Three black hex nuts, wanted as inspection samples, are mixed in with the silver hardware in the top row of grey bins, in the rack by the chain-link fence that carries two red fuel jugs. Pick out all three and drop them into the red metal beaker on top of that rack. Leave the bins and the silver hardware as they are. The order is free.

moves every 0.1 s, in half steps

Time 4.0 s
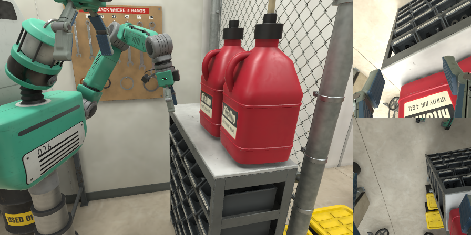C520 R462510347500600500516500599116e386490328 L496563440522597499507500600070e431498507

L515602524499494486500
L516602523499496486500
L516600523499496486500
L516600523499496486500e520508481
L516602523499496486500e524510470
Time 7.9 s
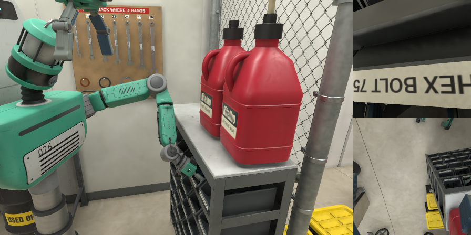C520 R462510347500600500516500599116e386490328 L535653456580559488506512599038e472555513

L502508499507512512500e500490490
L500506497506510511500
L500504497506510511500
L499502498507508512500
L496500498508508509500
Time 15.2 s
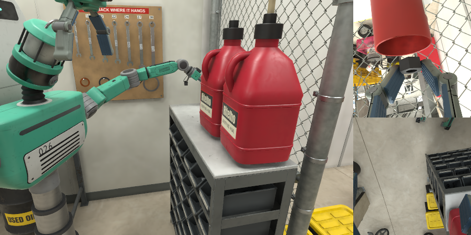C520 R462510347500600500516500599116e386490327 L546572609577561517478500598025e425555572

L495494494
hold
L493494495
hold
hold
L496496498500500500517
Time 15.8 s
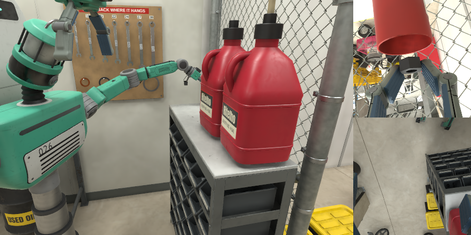C520 R462510347500600500516500599116e386491327 L546571608577561517478500598025e425555572

hold
hold
hold
hold
L496496495
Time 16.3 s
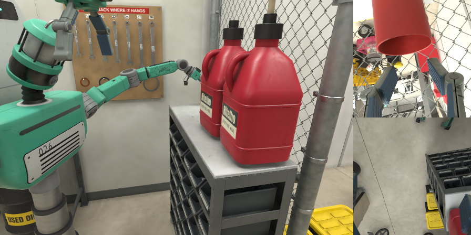C520 R462510347500600500516500599116e386490327 L546571608577561517478500597042e425555572

L493494488
L479488465
L463484440500502503500
L451480418498502504500
L447482407498502507500
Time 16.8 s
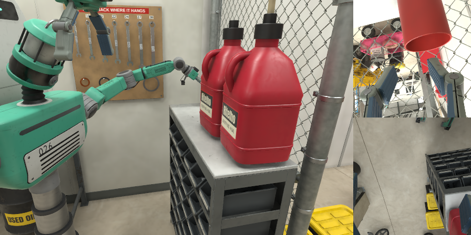C520 R462510347500600500516500599116e386490327 L540569597576562517478500598042e417558576

L446490402498502507500
L446498402498502507500
L446504402498502507500
L446508400498502507500
L447514401498502507500
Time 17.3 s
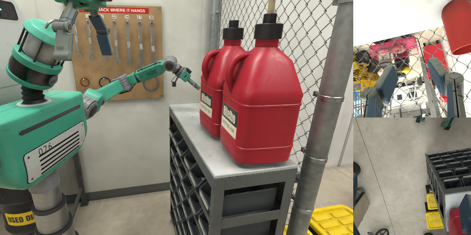C520 R462510347500600500516500599116e386491327 L526569571573567515480500598042e410565580

L447520401498502510500
L450522401498502510500
L450526401499504508500
L451530403499504508500
L453532402498502510500e513494497
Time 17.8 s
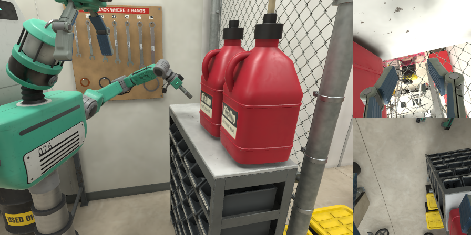C520 R462510347500600500516500599116e386491327 L513576544569572513481500598042e409567580

L456534402498502510500e516484494
L458540402498504510500e521476491
L461538402498504507500
L461542402496502508500
L464542403498504510500
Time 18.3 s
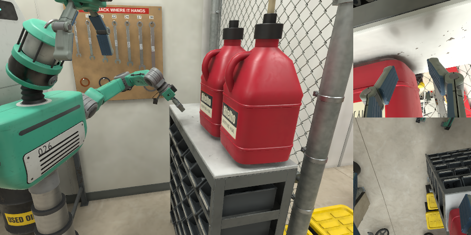C520 R461510347500600500516500599116e386490327 L503588518564576511483500599042e416559577

L470546403499504508500
L475550404498504507500
L481550404498506507500
L487552405499506508500
L494556404499506508500
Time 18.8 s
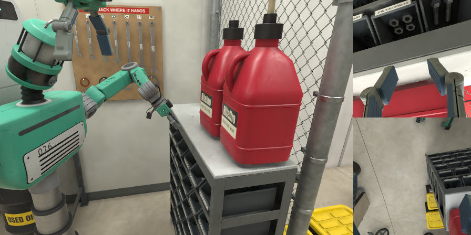C520 R461510347500600500516500599116e386490328 L497602493558581508487499599042e432544564

L503558407498506507500
L512560410497506505500
L519560412497508505500
L524560416499508506500e574512416
L531560418499508506500
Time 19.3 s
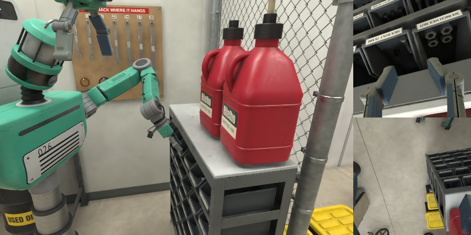C520 R462510347500600500516500599116e386490328 L501619469554584505492499600042e453540541

L533556424498508504500
L529544437497506503500
L520532455498506501500
L511514478
L503500495
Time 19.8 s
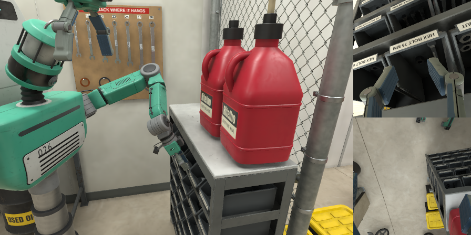C520 R462510347500600500516500599116e386491328 L508631454551586502497499600042e464544527

hold
hold
hold
hold
L500498503
hold
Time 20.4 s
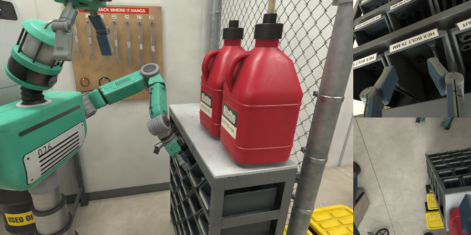C520 R462510347500600500516500599116e386491328 L508631454552586502497500600042e464545527

hold
hold
L517514502500500487496
L535532502501502473500e520540489
L544540503500504466500e523552487
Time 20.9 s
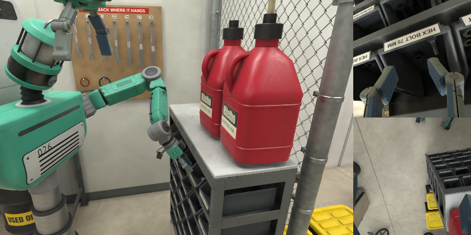C520 R461510347500600500516500599116e386490328 L514636455562579502498499600042e466548526

L547540503499504464500
L547536503499504464500
L547534503498504463500
L549532506498502463500
L550530508498502466500e515548480
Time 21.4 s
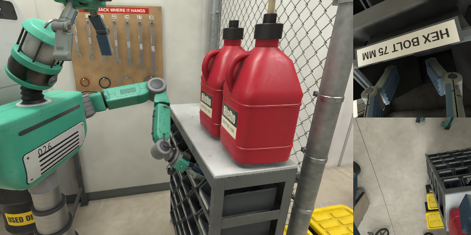C520 R461510347500600500516500599116e386490328 L527646456584555499501500600038e470562523

L545524504498504476500e516488440
L535518502499504486500e516430381
L534508503500502490500e506406337
L539506504500502497500e496434353
L541510503502504506500e492468393
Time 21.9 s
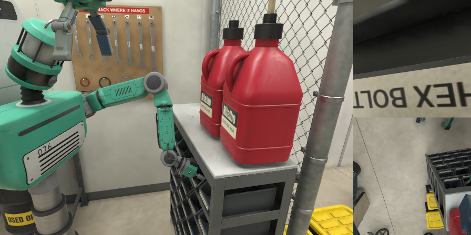C520 R461510347500600500516500599116e386490328 L539651457588546495505501600038e473550494

L535516502503504510500e501506486
L530516501503504513500e508524538
L522520508502506512500e508528538
L515516503502506509500e506524523
L506512501
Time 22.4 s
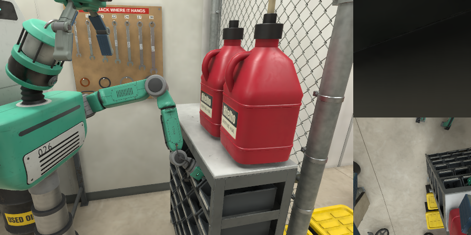C520 R462510347500600500516500599116e386490328 L545657458583555493509500600038e474553496

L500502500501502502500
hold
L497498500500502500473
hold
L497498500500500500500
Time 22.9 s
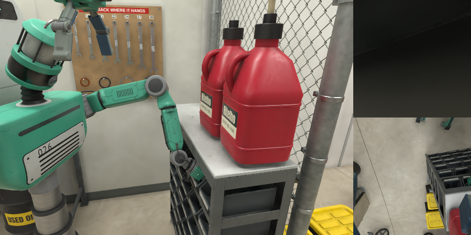C520 R461510347500600500516500599116e386490328 L545657457583555492510499599026e474554497

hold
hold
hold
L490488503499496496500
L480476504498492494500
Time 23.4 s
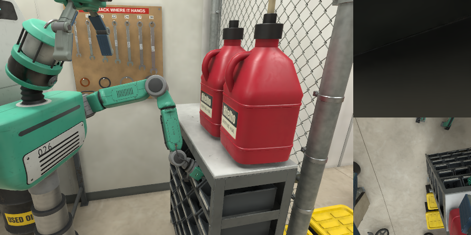C520 R462510347500600500516500599116e386490328 L544656458584553493508500600025e474553497

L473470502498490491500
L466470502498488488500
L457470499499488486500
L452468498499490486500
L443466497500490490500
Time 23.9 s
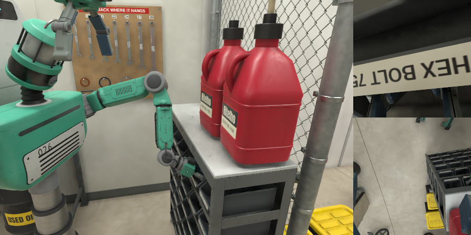C520 R462510347500600500516500599116e386490328 L533648458590544501498501600017e473550496

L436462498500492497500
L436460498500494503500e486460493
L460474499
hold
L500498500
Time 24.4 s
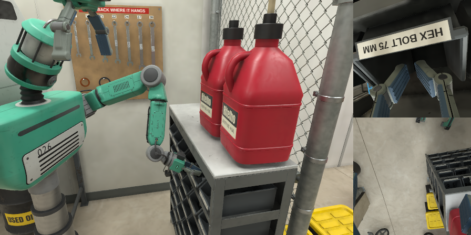C520 R461510347500600500516500599116e386490328 L523642457589545504495501600011e470543495

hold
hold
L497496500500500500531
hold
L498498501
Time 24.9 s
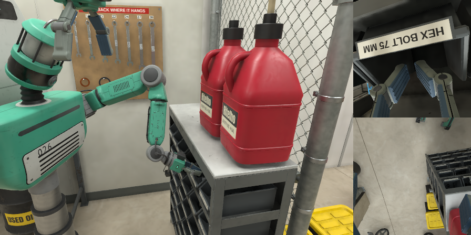C520 R461510347500600500516500599116e386490328 L523642457589545504495501600011e470543495

hold
hold
hold
hold
L496496501501500504500
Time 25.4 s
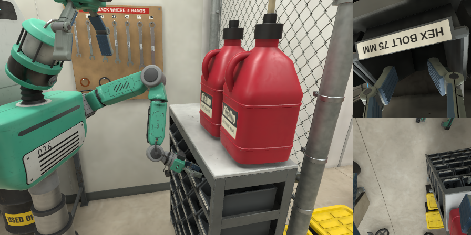C520 R462510347500600500516500599116e386490328 L523642457589546504495501600042e470543495

L492494499500502510500
L490490498500504516500
L489492496500502516500
L489492496500502516500
L489492496500504518500
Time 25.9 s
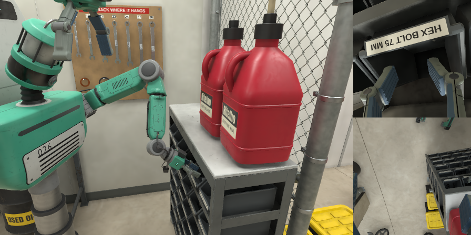C520 R461510347500600500516500599116e386490328 L521641456582558502497500600042e468537497

L489490496501504520500
L486492496501504520500
L483488496501502520500
L479484497501500523500
L472476497499500524500
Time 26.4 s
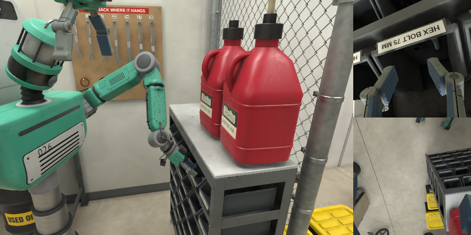C520 R462510347500600500516500599116e386490328 L517638455569573501499499600042e463529498

L465468498500498526500
L460462499500498528500e457438476
L460462499500498528500
L473472499500498518500
L489488499499498508500
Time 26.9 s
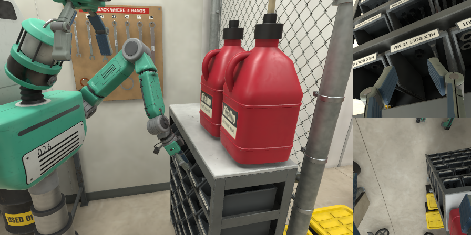C520 R461510347500600500516500599116e386490328 L508630454552585501498500600042e453514494

hold
hold
hold
hold
hold
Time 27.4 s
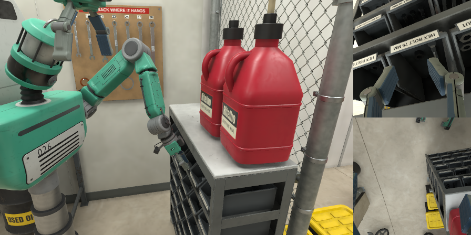C520 R461510347500600500516500599116e386490328 L508631455552586501497500600042e453514494

L497498503
hold
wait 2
L513514503496502485496
L528528503491502471500
L537536501488502466500
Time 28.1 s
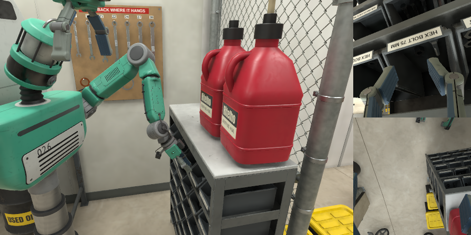C520 R461510347500600500516500599116e386490328 L512635455562578498498504600042e457520498

L541534500486500465500
L543534501487500462500
L547532503490498462500
L552532507494498464500e537582498
L553532505497498468500e529564469
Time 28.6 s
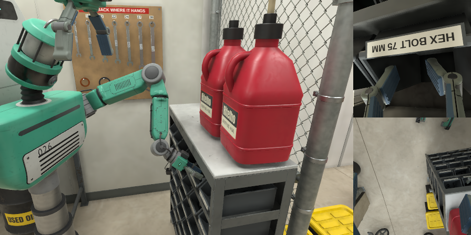C520 R462510347500600500516500599116e386490328 L526645456584554493500512599038e469542504

L544530503502502480500e511516397
L535520505505502491500e492480349
L531506503507502496500e484484363
L521506501508502501500e489498424
L514508501508502504500e496502470
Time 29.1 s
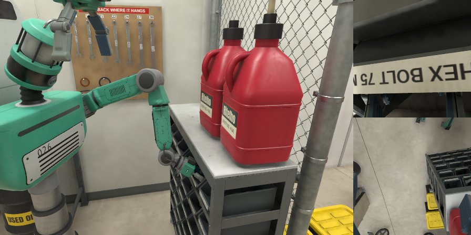C520 R461510346500600500516500599116e386490328 L534650457587549494503507600038e469542478

L503518497506506508500e516524551
L504514499504506507500e530552646
L516504513505506506500e523560660
L520502518508508509500e507534587
L514506507510510512500e501508520
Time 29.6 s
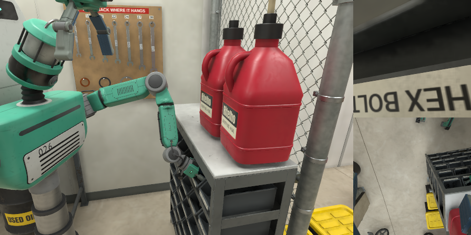C520 R462510348500600500516500599116e386490328 L538654458582557492509501600038e473551502

L506508498510510512500e500494490
L503506497509508514500e499492483
L503506497507506512500
L503504500506504508500
hold
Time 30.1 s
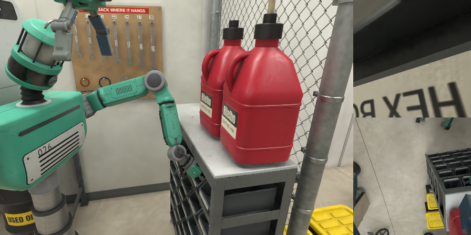C520 R461510347500600500516500599116e386490328 L539657457575565492515495599038e472549499

hold
hold
L497496500500500500473
hold
hold
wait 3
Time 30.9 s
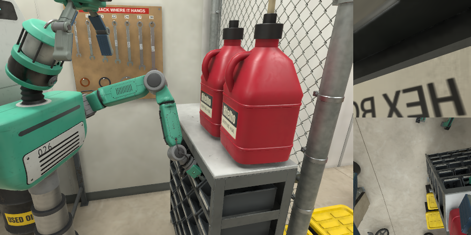C520 R462510347500600500516500599116e386490328 L539657457575566492515495599025e472549499

hold
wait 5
L497492500497496497500
L497490500495492491500
L496488501494490489500
L494488502494488489500
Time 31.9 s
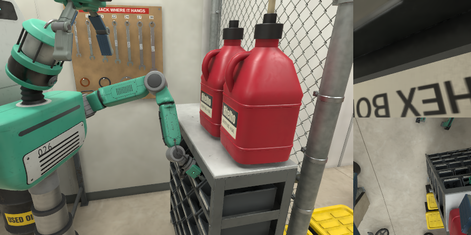C520 R462510347500600500516500599116e386490328 L539655457579562494510497599025e473550500

L491486502494488487500
L488484502494486484500
L486480501494486484500
L480476501496486485500
L470470501496486485500
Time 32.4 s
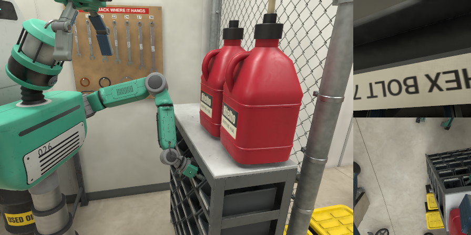C520 R462510347500600500516500599116e386490328 L536651458586551501497502600025e473552500

L462464501497486487500
L453462500501490494500
L445460499501496502500
L438456497501502507500e483452501
L433454498503506510500e478444508
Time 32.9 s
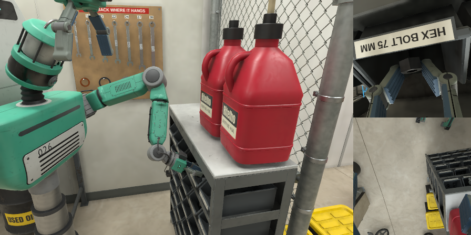C520 R462510347500600500516500599116e386490328 L522641457587548506491503600025e470543500

L432452499504508515500e473440517
L434448505504508517500e465436526
L442438527502500519500e453426541
L451430551501492520500e439420555
L459426567501488520500
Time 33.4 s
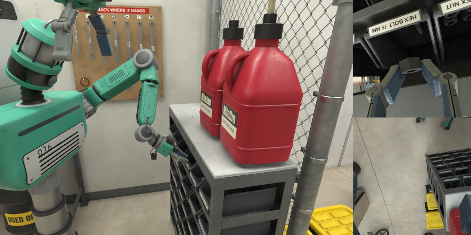C520 R462510347500600500516500599116e386490328 L506626463579561506493499600025e459524509

L464424573502488519500
L467424576502488519500
L471426578501488517500
L481428581500490516500
L490430586499492511500
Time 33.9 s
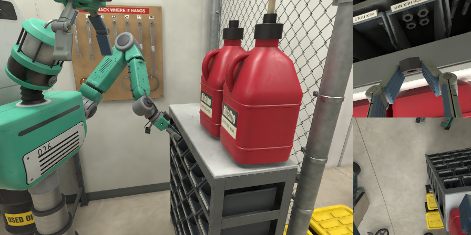C520 R461510347500600500516500599116e386490328 L498607483568572514483497599025e433507529

L498430589501492507500
L503436588501494504500
L507450572500496503500e441506554
L510462554e476558590
L511470545e497602616
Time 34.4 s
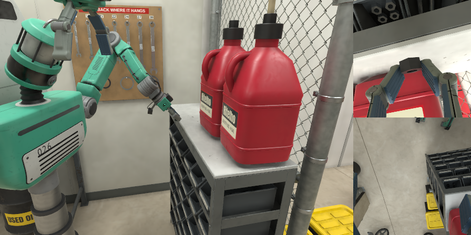C520 R461510347500600500516500599116e386490328 L499592504564575516480497598025e414510548

L512472550500498500500e501618611
L518462566502496499500e497634601
L522454583e491642587
L528454594500498497500e489632566
L532454595501498494500e492608543
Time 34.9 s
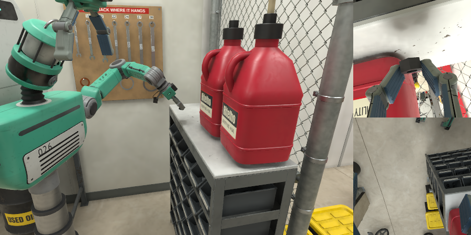C520 R462510348500600500516500599116e386491328 L505583523564575516478497598025e411546575

L536456594e497588528
L538460593503498495500e501572517
L541462593502498493500e500552510
L542464595502498493500e499532506
L543468594501498492500e504520502
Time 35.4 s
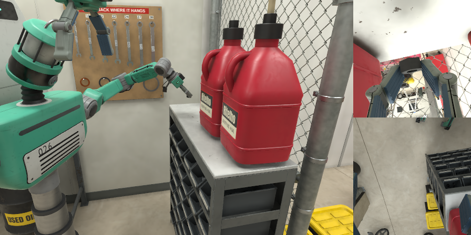C520 R462510347500600500516500599116e386490327 L516574550566573517478498597025e410563579

L546472594502500490500e503508500
L546476594502500490500e504502499
L546476594501500492500
L549482594501500492500
L549486594502500490500
